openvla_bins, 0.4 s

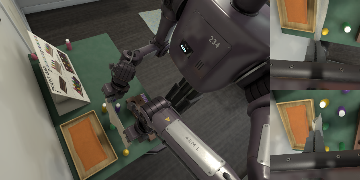R -119 48 728, -39 56 73, 78 -22 58, 2. L -23 208 659, -39 56 73, 78 -22 59, 2. Base. Camera 909, 15 -47 -87

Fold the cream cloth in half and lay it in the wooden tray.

66 154 108 129 126 125 0 67 153 108 128 128 126 0 128 128 128
